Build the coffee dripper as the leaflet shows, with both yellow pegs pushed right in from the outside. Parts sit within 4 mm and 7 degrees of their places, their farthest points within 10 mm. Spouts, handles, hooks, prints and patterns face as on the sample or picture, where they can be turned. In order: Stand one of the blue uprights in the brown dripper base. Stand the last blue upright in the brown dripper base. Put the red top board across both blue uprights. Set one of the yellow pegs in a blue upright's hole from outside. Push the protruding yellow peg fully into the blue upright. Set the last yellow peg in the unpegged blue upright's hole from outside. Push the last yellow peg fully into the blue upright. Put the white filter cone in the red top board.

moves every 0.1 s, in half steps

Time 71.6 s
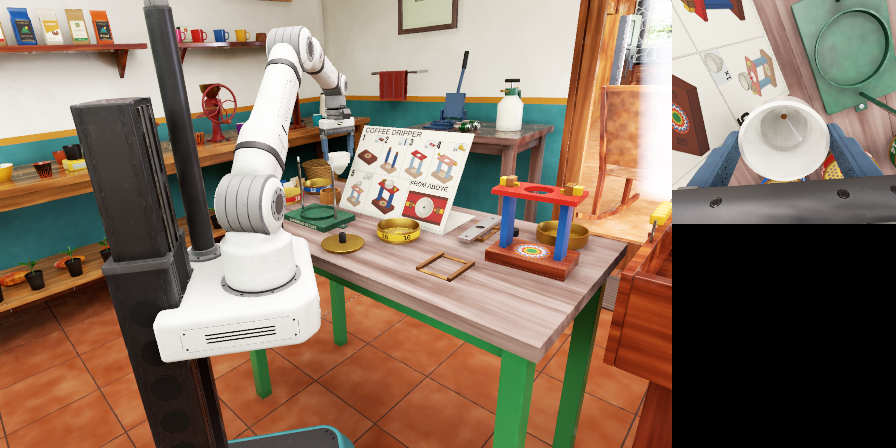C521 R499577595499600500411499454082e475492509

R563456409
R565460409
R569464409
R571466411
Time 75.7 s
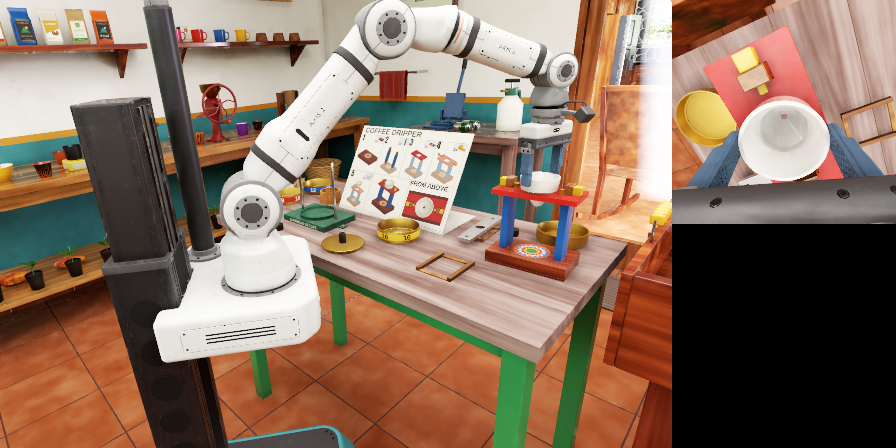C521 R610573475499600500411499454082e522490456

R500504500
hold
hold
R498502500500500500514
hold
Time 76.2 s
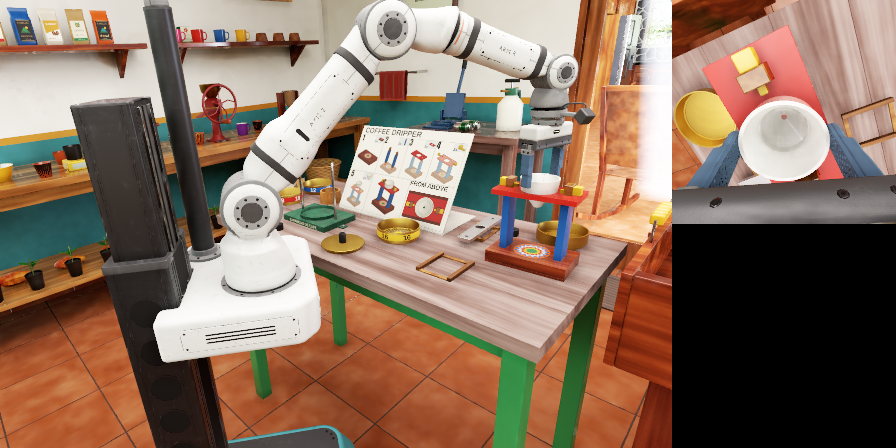C521 R610573475499600500411499454083e522490456

hold
hold
R500484500
R500460500
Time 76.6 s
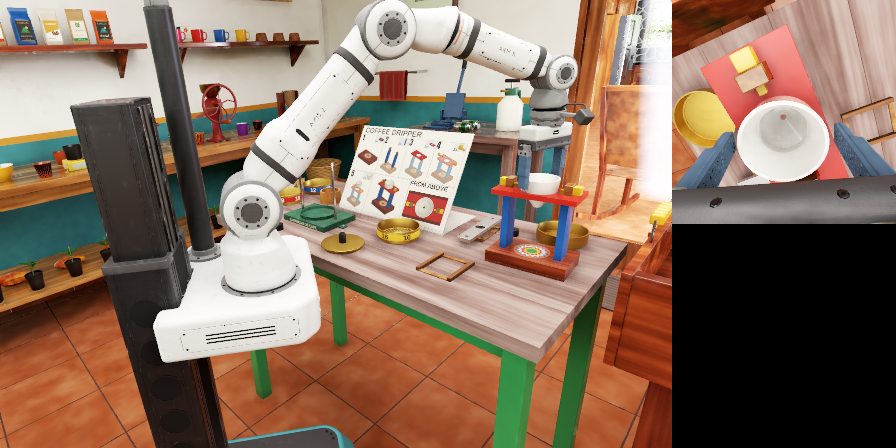C521 R610573475499600500411499454096e522490456

R500428500
R500404500
R498402500
R498420500
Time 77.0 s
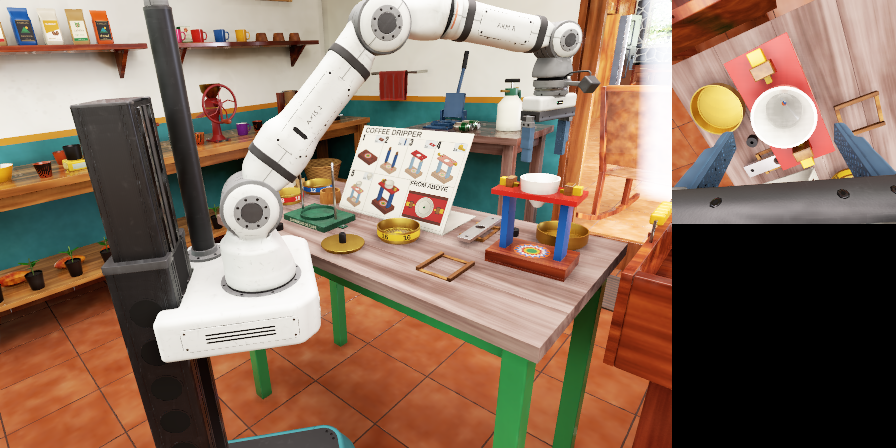C521 R610556475499600500411499454096e520487455

R500450500
R500478500
hold
hold
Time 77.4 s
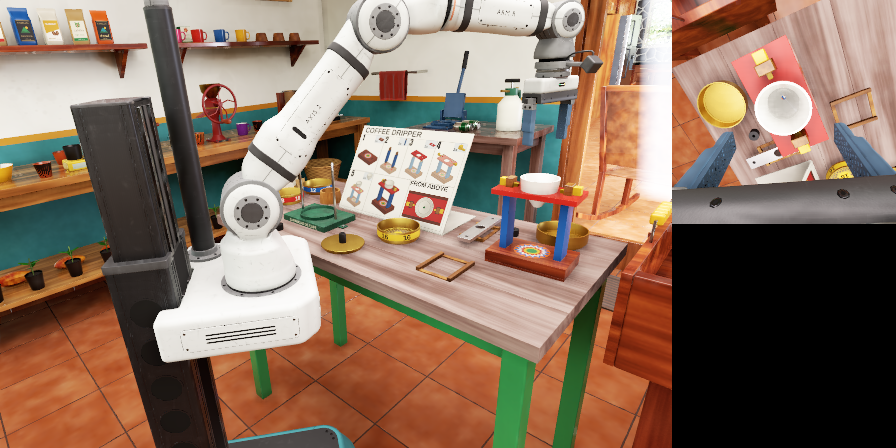C521 R610550475499600500411499454096e519487455

hold
hold
hold
hold
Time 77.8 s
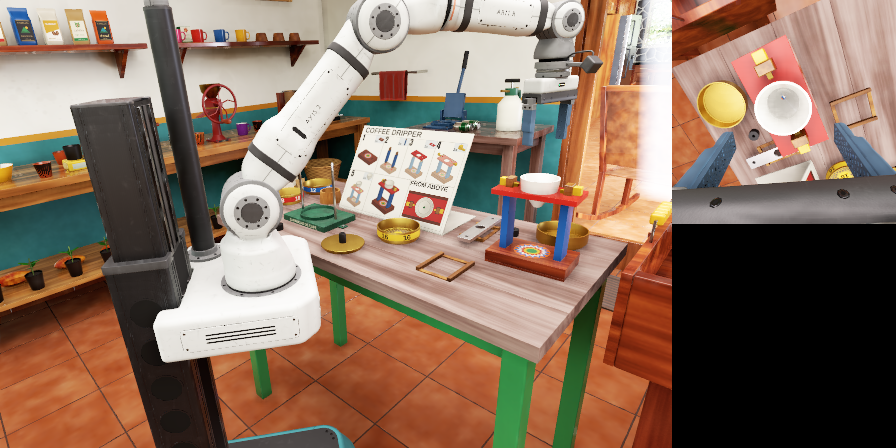C521 R610550475499600500411499454096e519487455

hold
hold
hold
hold
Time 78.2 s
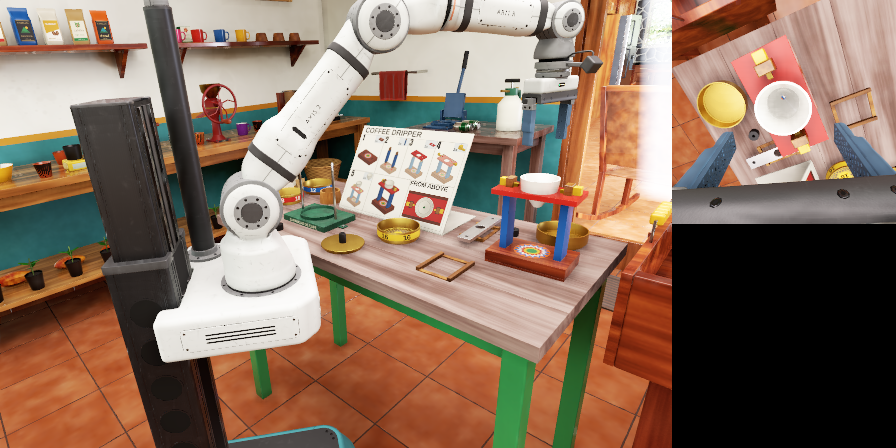C521 R610550475499600500411499454096e519487455

done
